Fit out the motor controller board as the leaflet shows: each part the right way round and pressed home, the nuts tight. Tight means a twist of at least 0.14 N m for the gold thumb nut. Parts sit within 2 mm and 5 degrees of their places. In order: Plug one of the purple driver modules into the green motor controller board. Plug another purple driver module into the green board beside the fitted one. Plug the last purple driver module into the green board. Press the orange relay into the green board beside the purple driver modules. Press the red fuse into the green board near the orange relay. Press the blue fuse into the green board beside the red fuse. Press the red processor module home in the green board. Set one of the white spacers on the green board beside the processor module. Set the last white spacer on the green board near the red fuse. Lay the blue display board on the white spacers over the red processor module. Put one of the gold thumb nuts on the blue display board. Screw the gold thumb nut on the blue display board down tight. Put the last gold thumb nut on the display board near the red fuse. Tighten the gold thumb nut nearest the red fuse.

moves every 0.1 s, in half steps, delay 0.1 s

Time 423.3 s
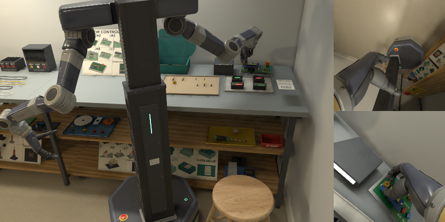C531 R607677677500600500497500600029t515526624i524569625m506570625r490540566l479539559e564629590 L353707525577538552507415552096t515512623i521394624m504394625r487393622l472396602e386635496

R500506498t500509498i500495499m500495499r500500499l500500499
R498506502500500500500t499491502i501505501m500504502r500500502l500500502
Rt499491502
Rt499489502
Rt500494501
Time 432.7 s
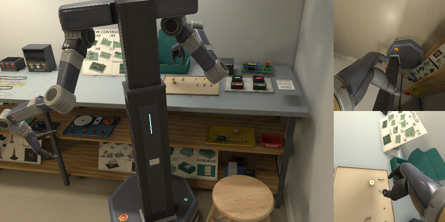C531 R503663647501600500426501567024t515520624i515574625m506544574r490540566l479539559e547645568 L353707525577538552507415552096t515512623i521394624m504394625r487393622l472396602e386635496

R474586491500498502500
R491576498
R500560500e497490478
R502540500
R502526500
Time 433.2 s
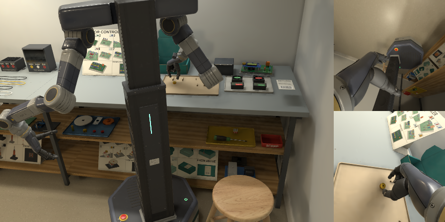C531 R497683646500600500424500565024t515520624i515574625m506544574r490540566l479539559e540647559 L353707525577538552507415552096t515512623i521394624m504394625r487393622l472396602e386635496

R502512500
hold
hold
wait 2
R502500502
R503500503
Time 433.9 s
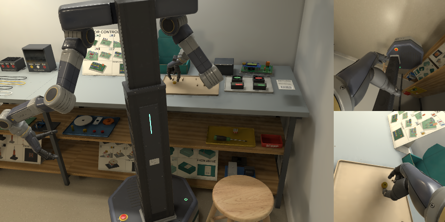C531 R498685646500600500424500565024t515520624i515574625m506544574r490540566l479539559e540647558 L353707525577538552507415552096t515512623i521394624m504394625r487393622l472396602e386635496

hold
hold
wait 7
R502510498t500505500i499496500
R500522498498498500500
R500522498i500496500
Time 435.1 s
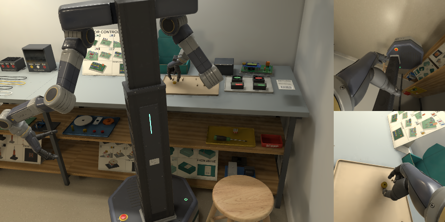C531 R498686646500600500424500565023t515521625i515573625m506544574r490540566l479539559e540647558 L353707525577538552507415552096t515512623i521394624m504394625r487393622l472396602e386635496

R500518500t501508499i501493499m500500499r500500499
R502512500t500501500i500499500m500499500r500499500
Rt500499500m500500501r500500501
Rm500500501r500500501
R500502502t500497500
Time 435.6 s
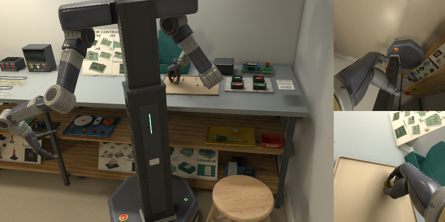C531 R498690645500600500424500564013t515527624i515568625m506543574r490540566l479539559e540647558 L353707525577538552507415552096t515512623i521394624m504394625r487393622l472396602e386635496

Rt500499500
hold
Rt500504500i500497500
Rt500505500
Ri500496500
Rt500504500i500496500
Rt500504500i500496500
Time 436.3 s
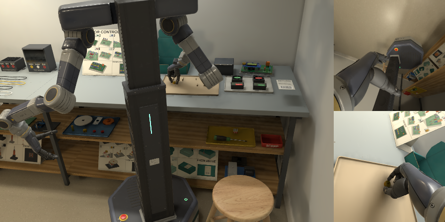C531 R497690646500600500423500564011t515529624i515566625m506543574r490540566l479539559e540647558 L353707525577538552507415552096t515512623i521394624m504394625r487393622l472396602e386635496

R502502500500500500500i500495500
Ri501494500
Rt500503499i501496499m500500499r500500499
R504504499t500508497i501492497m500500497r500500497l500500498
Rt501512496i502489496
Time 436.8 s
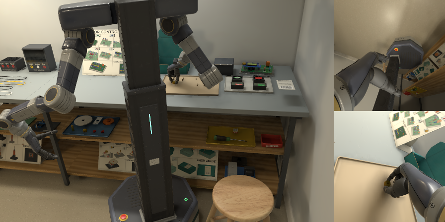C531 R497689646500600500424500564008t515531625i515564626m506543574r490540566l479539559e540647558 L353707525577538552507415552096t515512623i521394624m504394625r487393622l472396602e386635496

Rm500500497r500500497l500500497
Rm500500497r500500497
Ri501489497m500500497r500500497l501501498
R500496500m500500497r500500497l501501498
R500488500
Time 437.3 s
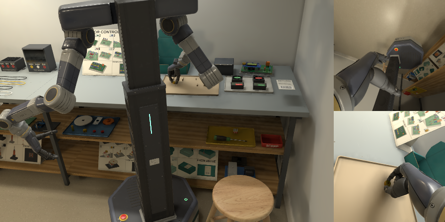C531 R498690646500600500424500564006t515532624i516563625m506544570r490540562l479540556e540647558 L353707525577538552507415552096t515512623i521394624m504394625r487393622l472396602e386635496

R500480500m500500497r500500497l500500498
R502470500
R506450499t502510497m500500497r500501497l500500498
R514430497
R541424491500506500500m500501497l500501498
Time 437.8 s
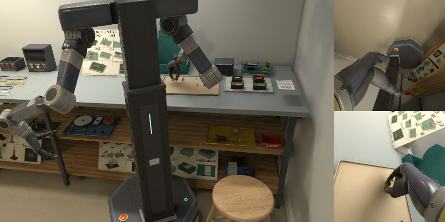C531 R498682645500600500424500564006t515532624i515563625m507544566r490540558l479540553e540647559 L353707525577538552507415552096t515512623i521394624m504394625r487393622l472396602e386635496

R570430483500514500500
R591452476500530500500r499501499
R605474473498544500500
R613488473498546500500
R615498473500542500500r500502499l500501500
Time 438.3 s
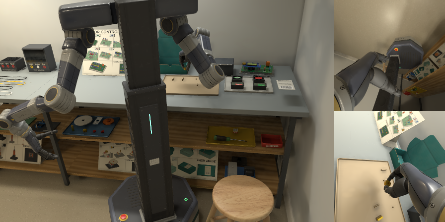C531 R518666641500600500439500579007t516532624i515563625m507545563r490541556l478541551e539643551 L353707525577538552507415552096t515512623i521394624m504394625r487393622l472396602e386635496

R617502473500540500500
R619502474498540498500
R619500484498540498500
R620500495500540500500
R621502509500538500500
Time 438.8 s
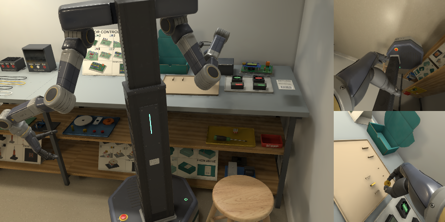C531 R550666634499600500474500597007t516532624i515563625m507545563r490543556l478542551e534640542 L353707525577538552507415552096t515512623i521394624m504394625r487393622l472396602e386635496

R619502521500536498500
R614500537500534498500
R611500548500532498500
R609500558500530498500e561482556
R606500565500530498500e553492573
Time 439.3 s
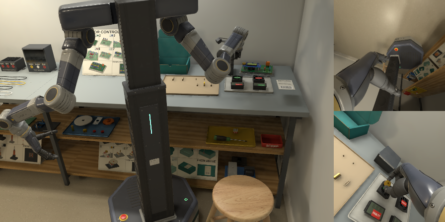C531 R582666640499600500508500600007t516532624i515563625m507545563r490543556l478542551e547636550 L353707525577538552507415552096t515512623i521394624m504394625r487393622l472396602e386635496

R603502568500530498500e549490575
R603502568501530496500e542490581
R600502566501532496500e538484582
R596506563500534498500e535472578
R586512555500530498500e532468573
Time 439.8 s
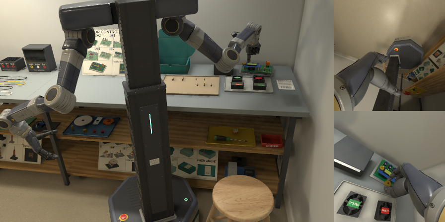C531 R611666658499600500536500593007t516532624i515563625m507545563r490543556l478542551e561632572 L353707525577538552507415552096t515512623i521394624m504394625r487393622l472396602e386635496

R572518548499522496500e522474565
R550526534
R531532522
R515530511502500498500
R503520503
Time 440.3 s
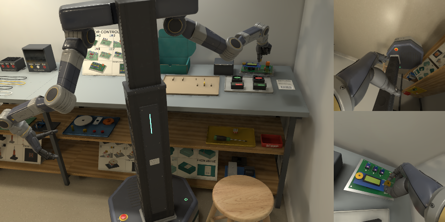C531 R629672669499600500551501586007t516532624i515563625m507545563r490543556l478542551e567625588 L353707525577538552507415552096t515512623i521394624m504394625r487393622l472396602e386635496

R498510500
hold
hold
hold
hold
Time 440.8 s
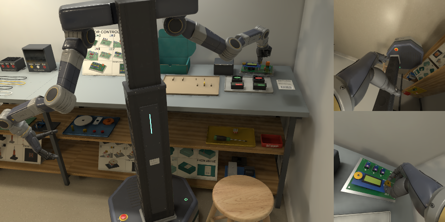C531 R629675670500600500551500586007t516532624i515563625m507545563r490543556l478542551e566626589 L353707525577538552507415552096t515512623i521394624m504394625r487393622l472396602e386635496

hold
R498498498
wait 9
R498498498504502499500
R495500497506502499500
R495502497
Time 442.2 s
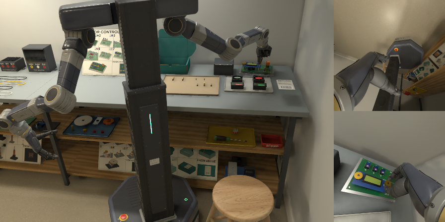C531 R629675669500600501551499586007t516532624i515563625m507545563r490543556l478542551e566627588 L353707525577538552507415552096t515512623i521394624m504394625r487393622l472396602e386635496

R498504498
R498506500
R498506500
R498506500
R500504500
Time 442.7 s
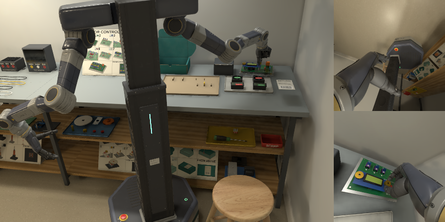C531 R629677669500600503552498586007t516532624i515563625m507545563r490543556l478542551e565628587 L353707525577538552507415552096t515512623i521394624m504394625r487393622l472396602e386635496

R500504500
R500504500
hold
R498500500
hold
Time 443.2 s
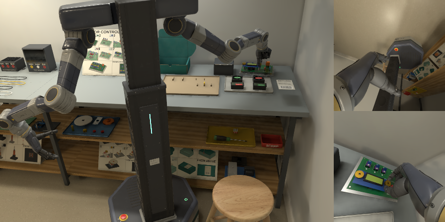C531 R629678669500600503552498586007t516532624i515563625m507545563r490543556l478542551e565628588 L353707525577538552507415552096t515512623i521394624m504394625r487393622l472396602e386635496

hold
Rt501506498i501494498m500500501r500500501l500500501
Rt500496500i500504500m500500502r500499502
Rt498495500i501505500m500500503l500499502
Rt494497500i506503500m500500503r500499502l501499502
Rt489501500i511499500r500500502l501499502
Rt487506500i513495500m500500502r500500502
R500500498t491507500i509493500l500500501
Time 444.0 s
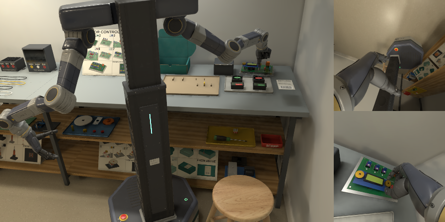C531 R629678669500600503552498586012t510529624i521567625m507545566r490542559l478541553e565628588 L353707525577538552507415552096t515512623i521394624m504394625r487393622l472396602e386635496

Rt499509500i502491499m500500502r500500501l500500501
Rt506511499i495488498r500500501l500500501
Rt510512498i493485496
Rt510508499i494490497
Rt510507499r500500501
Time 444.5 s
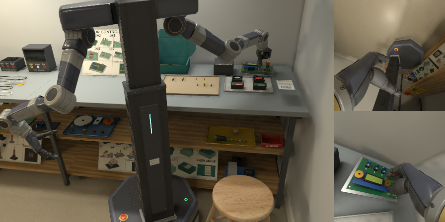C531 R629678669500600503552497585000t504538624i527558625m507545569r490542560l478541555e565628588 L353707525577538552507415552096t515512623i521394624m504394625r487393622l472396602e386635496

Rt510507498i495491496l501500501
Rt511508497i495491496m500500501
Rt512509497i494491496
Rt512509497i494490496
Rt512511496i495489496
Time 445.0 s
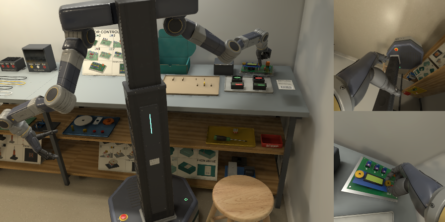C531 R629678669500600503552497586003t507535624i522561626m507545569r490542561l479541556e565628588 L353707525577538552507415552096t515512623i521394624m504394625r487393622l472396602e386635496

Rt511512496
hold
Rt504499500i499501500
Rt502496500i499504500
Rt501495500i499504500
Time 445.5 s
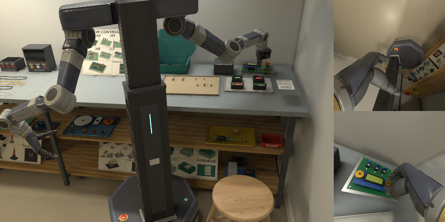C531 R629678669500600503552497586007t516532624i516563626m507545569r490542561l479541556e565628588 L353707525577538552507415552096t515512623i521394624m504394625r487393622l472396602e386635496

Rt496497499i502503499
Rt490500500i509500500
Rt486504500i513496500
Rt487506500i512494500
Rt494508499i505492499
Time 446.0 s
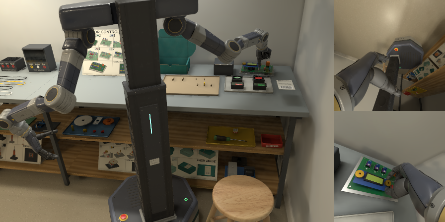C531 R629678669500600503552498586012t508529624i524566626m507545570r490542561l479541556e565628587 L353707525577538552507415552096t515512623i521394624m504394625r487393622l472396602e386635496

Rt503511499i498490498
Rt509513498i494486496
Rt511508499i494489497
Rt510507499
Rt510507499i495491497
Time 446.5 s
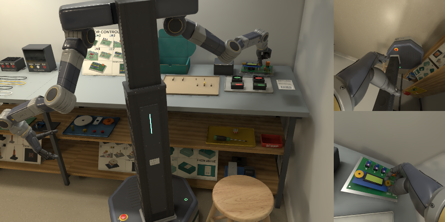C531 R629678669500600503552497586000t504538624i527559625m507545570r490542561l479541556e565628588 L353707525577538552507415552096t515512623i521394624m504394625r487393622l472396602e386635496

Rt511507498i495491497
Rt511508497i494491496
Rt512509497
Rt512511496i495489496
Rt511512496
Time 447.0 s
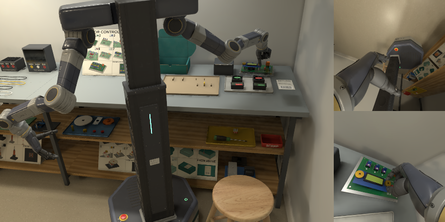C531 R629678669500600503552497586004t508534624i521562626m507545570r490542561l479541556e565628588 L353707525577538552507415552096t515512623i521394624m504394625r487393622l472396602e386635496

Ri498488496
Rt505500500i498500500
Rt503497500i498503500
Rt502495500i498504500
Rt499496499i501503499
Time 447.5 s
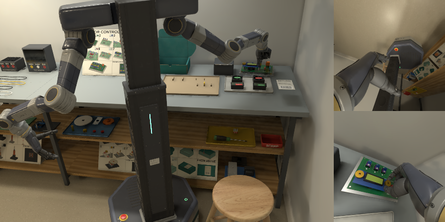C531 R629678669500600503552498586008t516531624i515565626m507545570r490542561l479541556e565628588 L353707525577538552507415552096t515512623i521394624m504394625r487393622l472396602e386635496

Rt492498499i506501499
Rt487503500i512497500
Rt486506500i513494500
Rt491508500i508493500
Rt500510500i501491499
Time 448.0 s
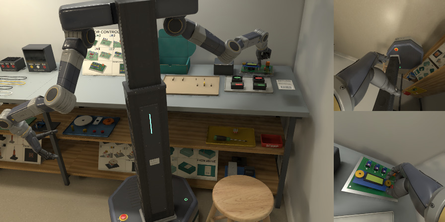C531 R629678669500600503552498586009t505530624i526564625m507545570r490542561l479541556e565628588 L353707525577538552507415552096t515512623i521394624m504394625r487393622l472396602e386635496

Rt507512498i495488497
Rt510512498i493486496
Rt510507499i495491497
Rt510507499
Rt511507498i496491496
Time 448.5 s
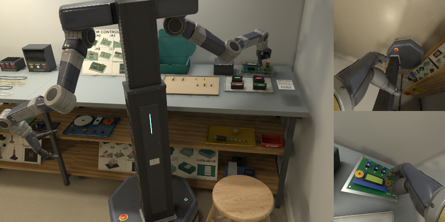C531 R629678669500600503552497586000t504538624i526559625m507545570r490542561l479541556e565628588 L353707525577538552507415552096t515512623i521394624m504394625r487393622l472396602e386635496

Rt512508497i495491496
Rt512508497i494491496
Rt512509496i494490496
Rt512511496i495489496
hold
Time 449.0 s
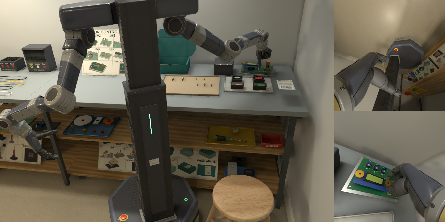C531 R629678669500600503552498586005t509534624i520562626m507545570r490542561l479541556e565628588 L353707525577538552507415552096t515512623i521394624m504394625r487393622l472396602e386635496

Rt508513496
Rt503498500i499501500
Rt502495500i499504500
Ri499504500
Rt495497500i504503500
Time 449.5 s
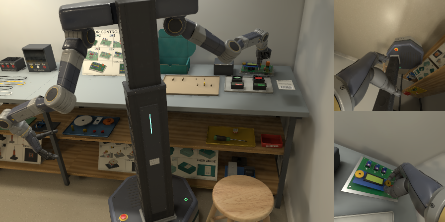C531 R629678669500600503552498586009t516531624i515565626m507545570r490542561l479541556e565628588 L353707525577538552507415552096t515512623i521394624m504394625r487393622l472396602e386635496

Rt489501500i510499500
Rt485505500i513495500
Rt489508500i511493500
Rt497509499i504492499
Rt505511499i497489498
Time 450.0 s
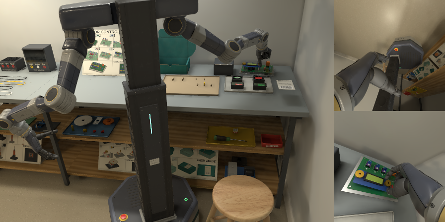C531 R629678669500600503552498586007t502532624i528563626m507545570r490542561l479541556e565628588 L353707525577538552507415552096t515512623i521394624m504394625r487393622l472396602e386635496

Rt509512498i493486496
Rt510508499i494489497
Rt510507499i495491497
Rt510507498
Rt511508498i495491496
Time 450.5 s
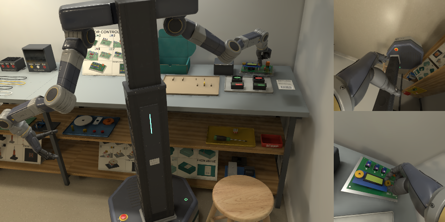C531 R629678669500600503552497586000t505537624i526559626m507545570r490542561l479541556e565628588 L353707525577538552507415552096t515512623i521394624m504394625r487393622l472396602e386635496

Rt512508497i495491496
Rt512509496i494490495
Rt512511496i495489496
hold
Rt509513496
